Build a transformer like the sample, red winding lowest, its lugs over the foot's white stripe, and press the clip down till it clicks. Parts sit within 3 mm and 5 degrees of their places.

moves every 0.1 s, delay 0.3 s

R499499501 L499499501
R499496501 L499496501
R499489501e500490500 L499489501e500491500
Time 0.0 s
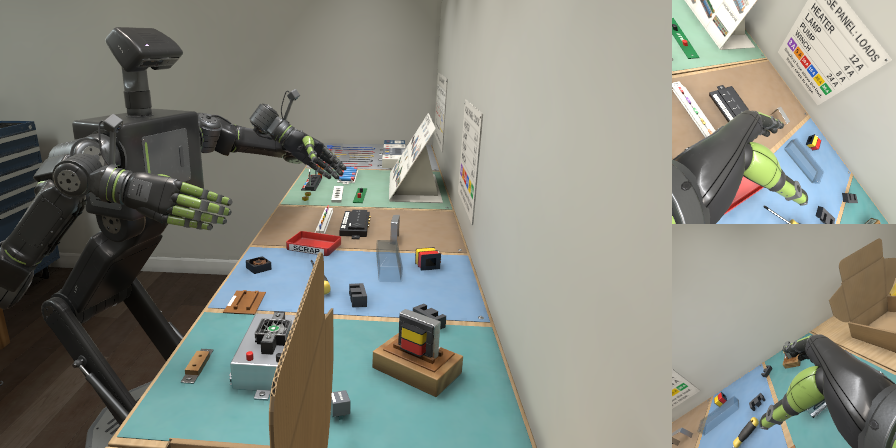C520 R442573476573541555564489424096t515488623i521606624m504606625r487607622l472604602e339612476 L492583599554542427439460432096t515512623i521394624m504394625r487393622l472396602e464589680

R499480501e500481500 L500481501e500481500
R500475501e500477499 L500476501e500477500
R500475501e501477498 L499475501e501478499
R499477500e500479499 L499477501e501479499
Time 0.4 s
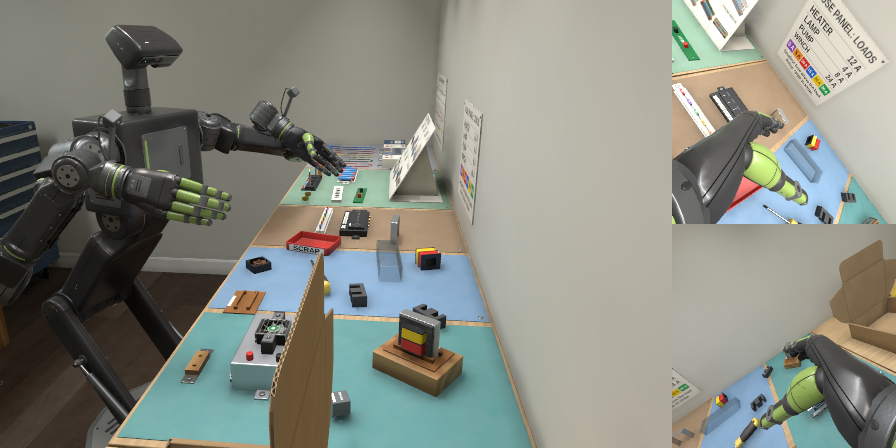C520 R442569476573540555564489424096t515488623i521606624m504606625r487607622l472604602e339611475 L492579599554542427439460432096t515512623i521394624m504394625r487393622l472396602e464587680

R499482501e499483502 L499482501e499482501
R499491501e499491504 Le497489503
L499498501
hold
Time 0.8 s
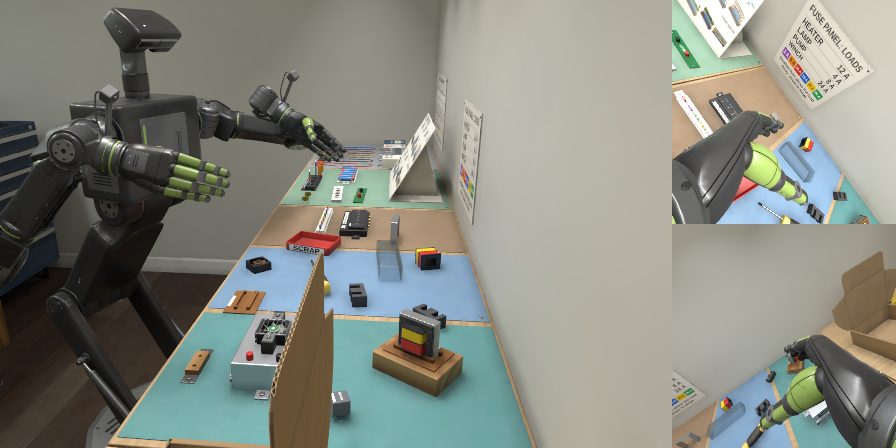C520 R442559475573541555564489424096t515488623i521606624m504606625r487607622l472604602e340599475 L492569599554542427439460432096t515512623i521394624m504394625r487393622l472396602e464575680

hold
hold
hold
B502496500
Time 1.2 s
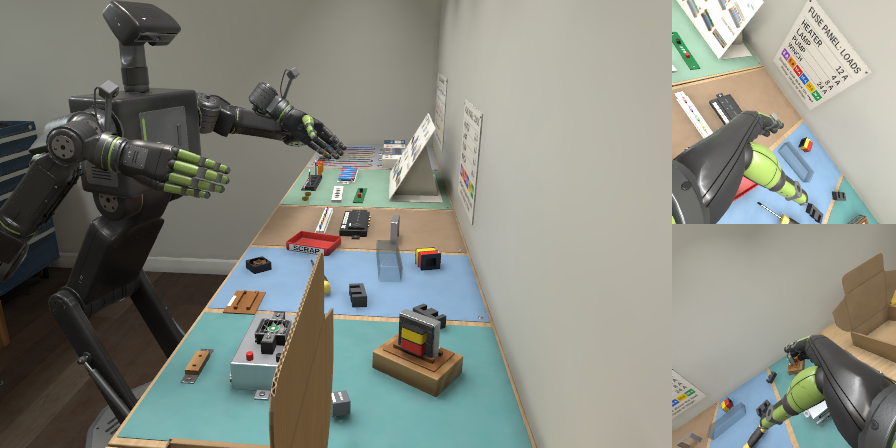C520 R442559475573541555564489424096t515488623i521606624m504606625r487607622l472604602e339598476 L492569599554542427439460432096t515512623i521394624m504394625r487393622l472396602e464574680

B507488501
B512478502
B517470503
B521461503
B525455504
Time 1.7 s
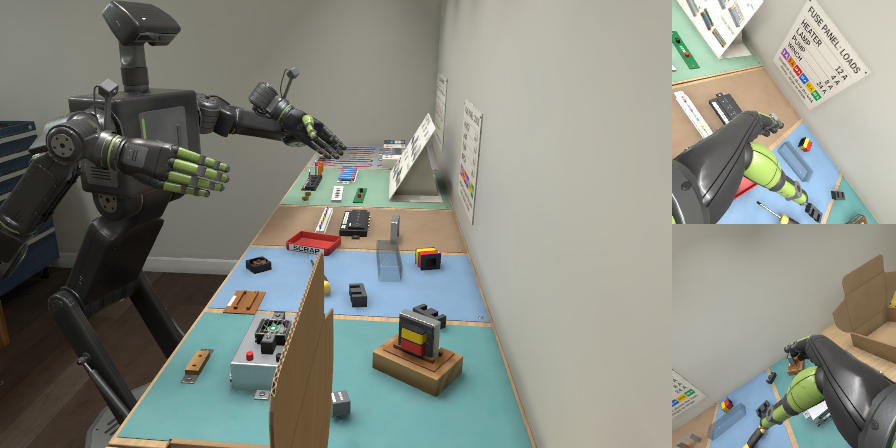C520 R442558475573541555564489424096t515488623i521606624m504606625r487607622l472604602e340598473 L492568598554541427439460432096t515512623i521394624m504394625r487393622l472396602e464574678

B528450505
B531445505
B532442505
B532442505
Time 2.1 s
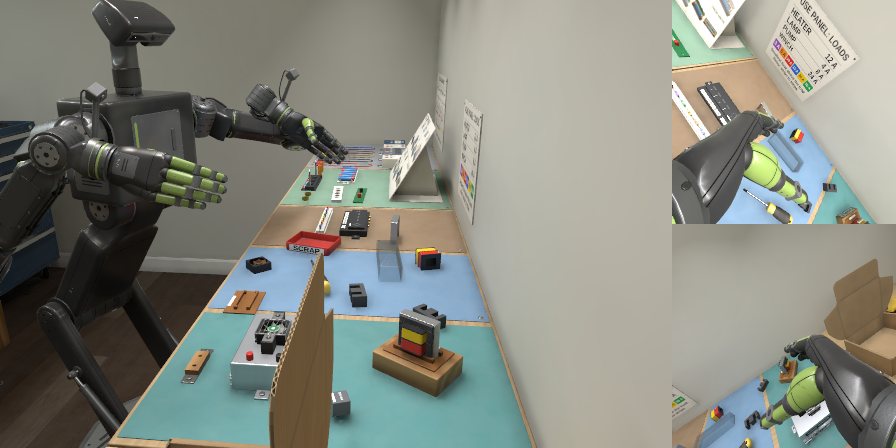C520 R445558456572541556564489424096t515488623i521606624m504606625r487607622l472604602e342598455 L494568580555542427439460431096t515512623i521394624m504394625r487393622l472396602e465574660

B532442505
B531444505
B529447505
B527452504
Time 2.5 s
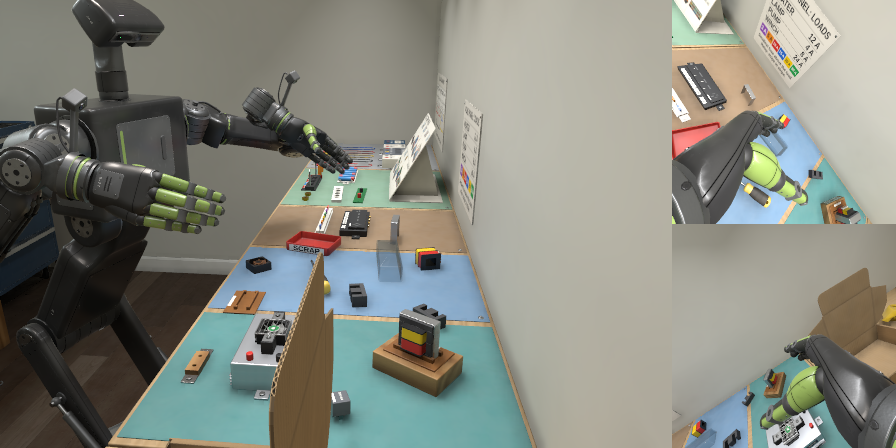C520 R450558429571541557566489425096t515488623i521606624m504606625r487607622l472604602e347598426 L496568553556542428440460430096t515512623i521394624m504394625r487393622l472396602e466574634

B524458504
B520465503
B515472503
B510481501
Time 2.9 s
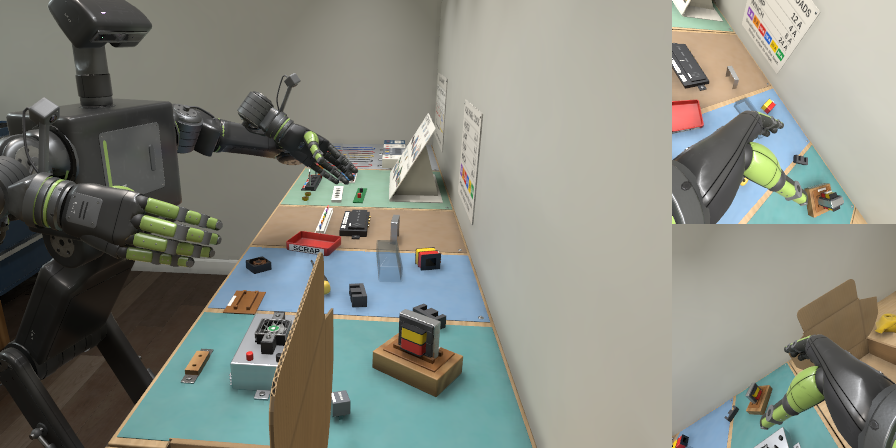C520 R454559402571540558567489426096t515488623i521606624m504606625r487607622l472604602e352598399 L499568528557542429441460429096t515512623i521394624m504394625r487393622l472396602e467574609

B505491501
hold
hold
hold
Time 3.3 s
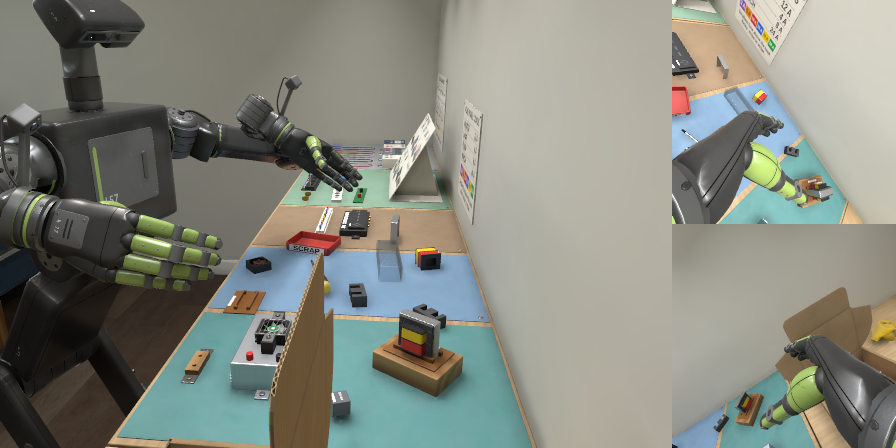C520 R457559389570540559567489427096t515488623i521606624m504606625r487607622l472604602e354598385 L501568514558542430442460429096t515512623i521394624m504394625r487393622l472396602e468574596

hold
hold
hold
hold
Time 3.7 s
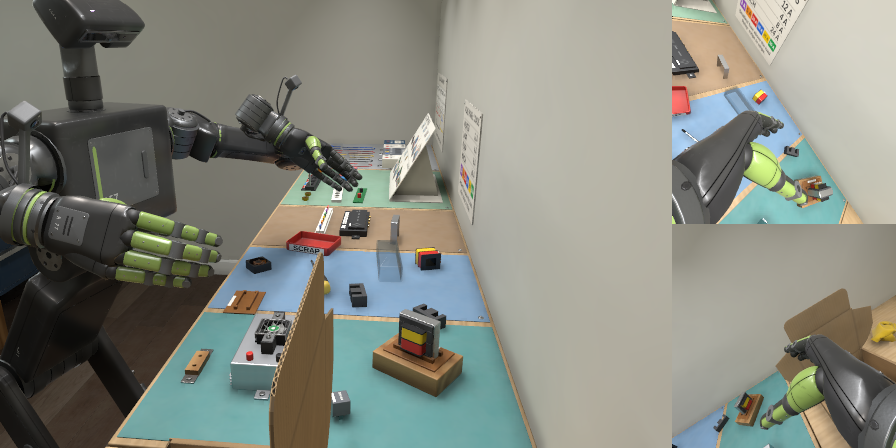C520 R457558390570541559568489427096t515488623i521606624m504606625r487607622l472604602e355598384 L501568516558542430442460429096t515512623i521394624m504394625r487393622l472396602e469574595

hold
hold
hold
hold
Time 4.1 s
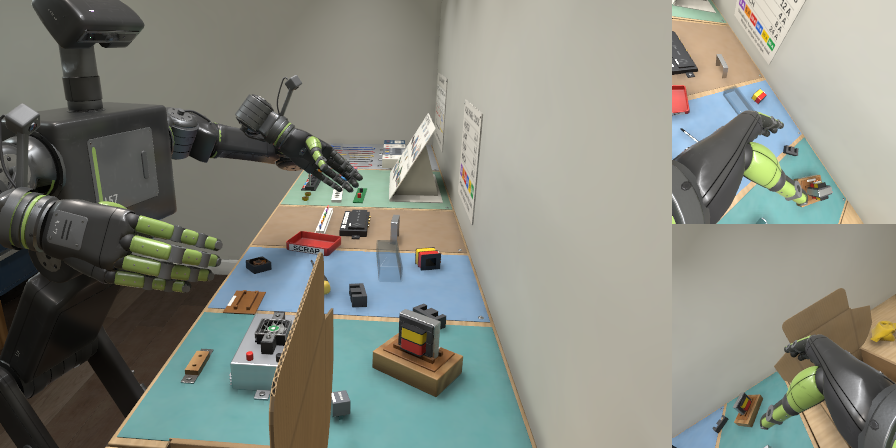C520 R457558389570540559567489427096t515488623i521606624m504606625r487607622l472604602e355598384 L501568514557542430442460429096t515512623i521394624m504394625r487393622l472396602e469574594

Li501500500r500511501l500502501
Li502500500m501500500r500542494l502524507
Li502500500m502500500r502563467l506554496
Lr503549448l507560468
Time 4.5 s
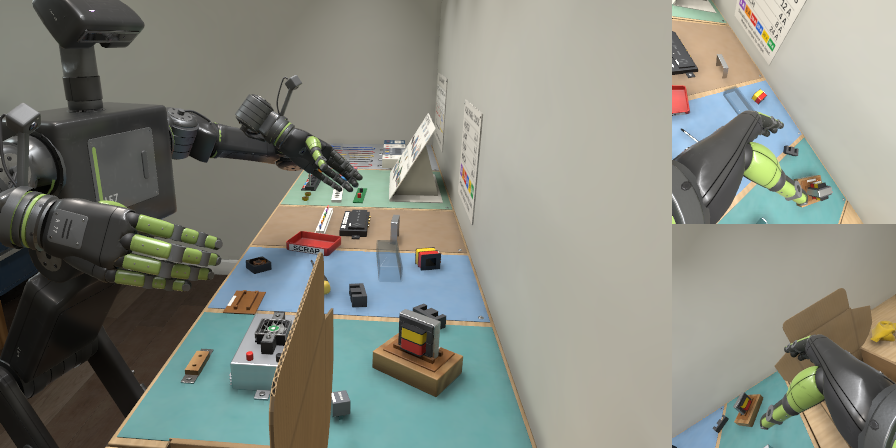C520 R457558389570541559567489427096t515488623i521606624m504606625r487607622l472604602e355598384 L501568515558542430442460429096t515512623i521394624m504394625r487394622l472396602e469574595

Lr502521458l505537455
Ll501510466
hold
Lt500499500i500501500m500501500r500499495l500499494
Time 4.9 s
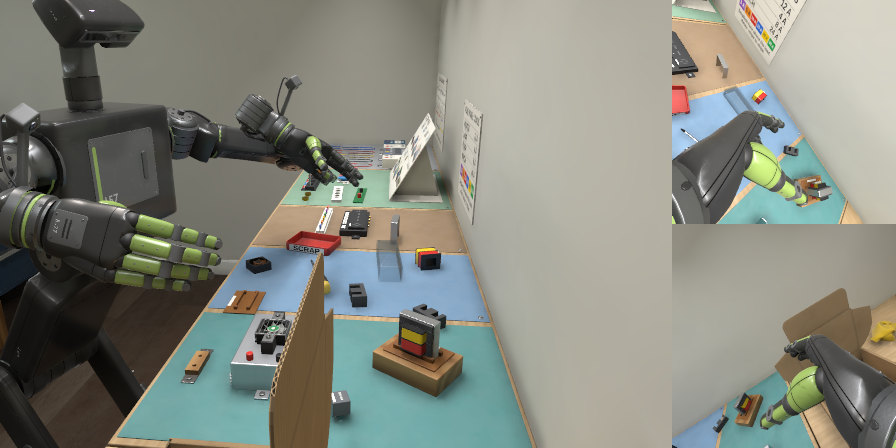C520 R457558389570541559567489427096t515488623i521606624m504606625r487607622l472604602e355598384 L501568515558542430442460429096t515512623i523394624m506394625r490460579l478460585e469574595

L499503501498502503500t500489501i500508501m500511500e496498506
L500510501495504508500t500491501l501499498e489494518
L498516501491506513500t500493501i501507501m500505500e482493526
L495519501486507517500t500495501m500501500
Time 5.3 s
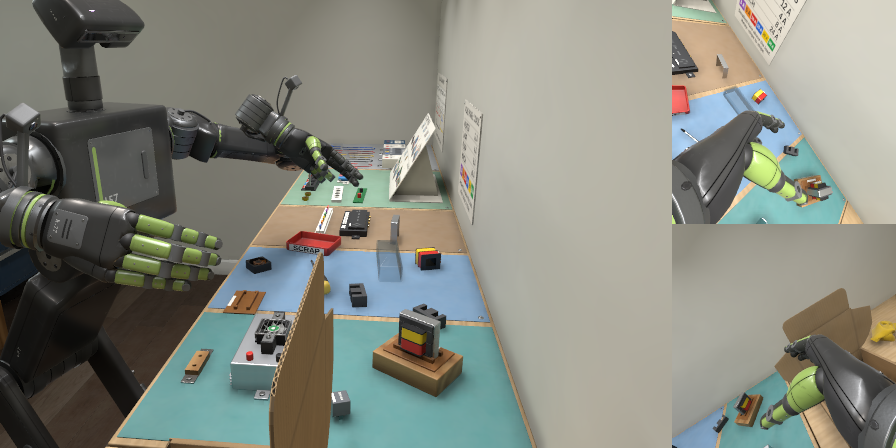C520 R457558389570541559567489427096t515488623i521606624m504606625r487607622l472604602e355598384 L501569514557542429442460429096t515511623i523396625m506395625r490460568l478462561e469574595

L493520501482506520500t500487501i500507501m500505500r500500498l500500498e473502528
L492518500481504521500t500495500i500501500m500503500r500500499l500500499e474501525
L491516500480502521500t500490500i499504500m500506500r500500498l500500498e474495523
L492515500479501521500t500508499i500498499m501498500r500500501l500500501
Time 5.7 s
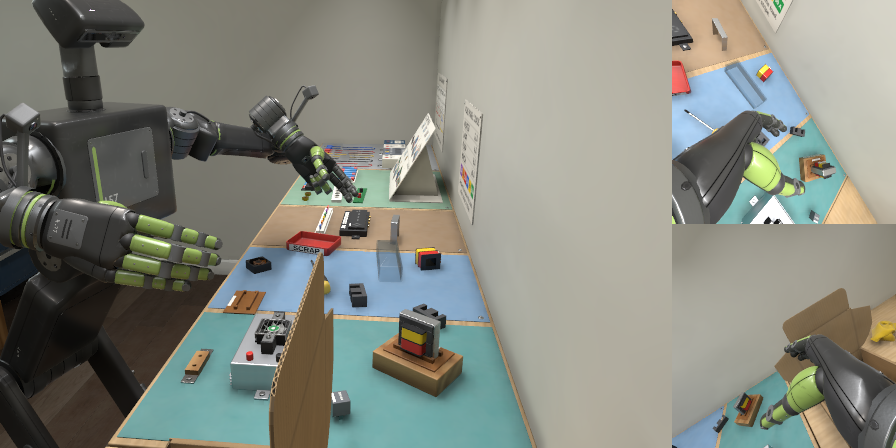C520 R457558389570541559567489427096t515488623i521606624m504606625r487607622l472604602e354598384 L499576514541540418448437443081t515500625i524405626m506404625r490459566l479461559e461572604

L493514500479499520500
L494513500480497520500
L494513499479496520500t500503500m500499500
L494512499479495520500i500499500
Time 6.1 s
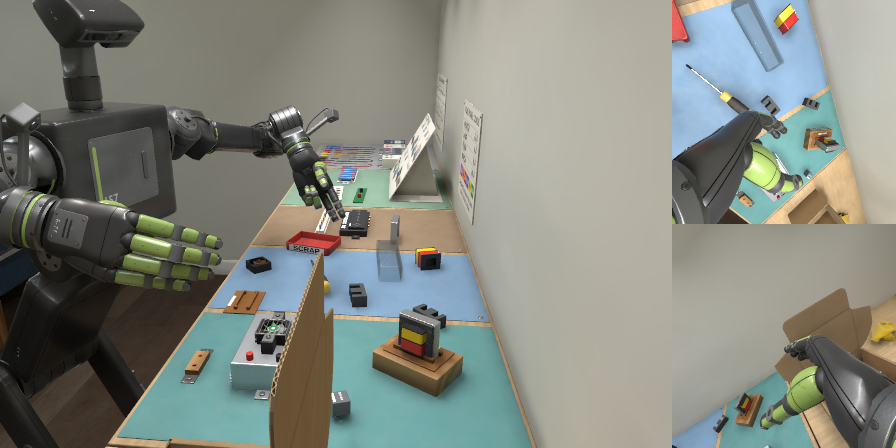C520 R457558389570541559567489427096t515488623i521606624m504606625r487607622l472604602e355598384 L496583513529523407471410468074t515496625i523407626m506407625r490460565l479461559e450571615

L495512499480494519500
L495512499480493519500
L495511499479492519500
L496511499480491519500
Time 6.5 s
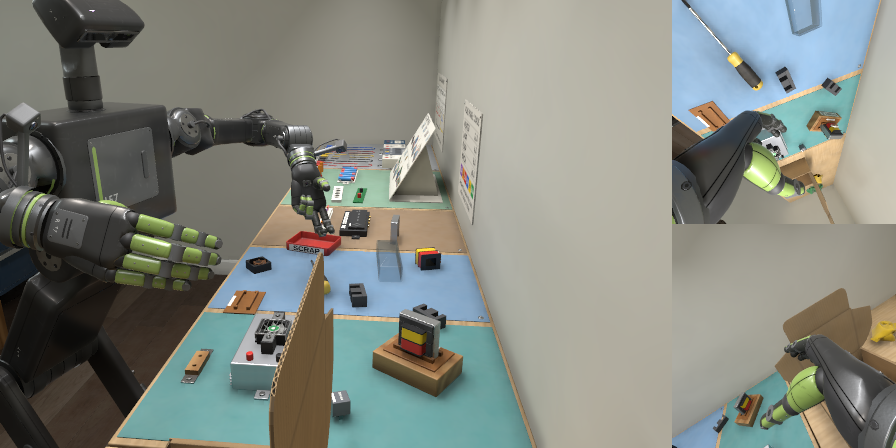C520 R457558389570541559567489427096t515488623i521606624m504606625r487607622l472604602e355598384 L494588513532503405502400498082t515502625i524405625m507405625r490460566l478461559e442564622

L497510498480491519500
L497510498480491519500
L497510498480490520500
L498510497481489520500
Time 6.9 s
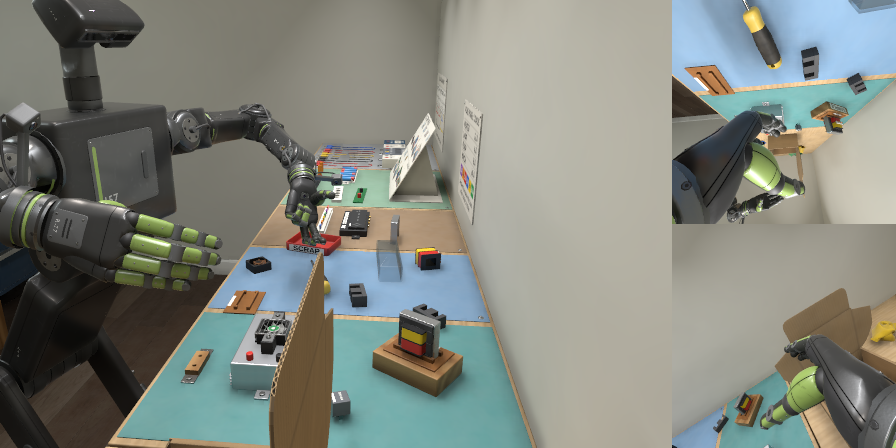C520 R457558389570541559567489427096t515488623i521606624m504606625r487607622l472604602e355598384 L493593512545486412529409530082t515502625i524405625m507405625r490460566l478461559e439559624

L498510498482489520500
L498510498482489520500
L498509498483488520500
L499509498483487521500
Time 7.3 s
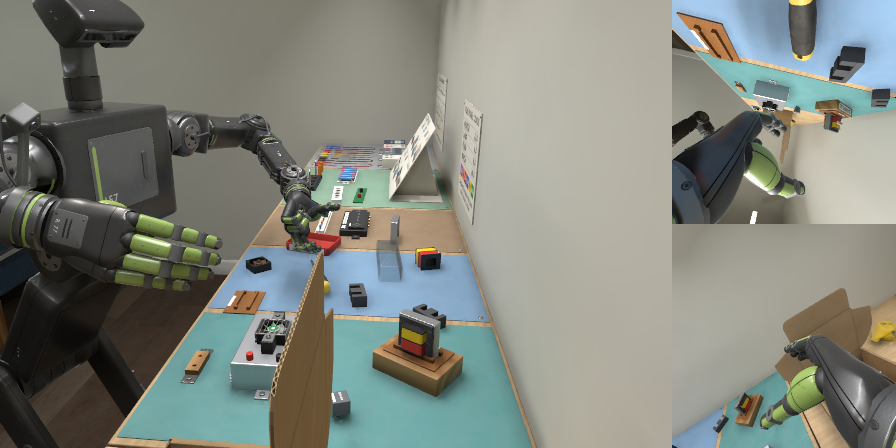C520 R457558389570541559567489427096t515488623i521606624m504606625r487607622l472604602e355598384 L493597512564478426546434559082t515502625i524405625m507405625r490460566l478461559e437566624

L500510498484487521500
L501510498486487521500
L502510498488486522500
L502512498489485523500
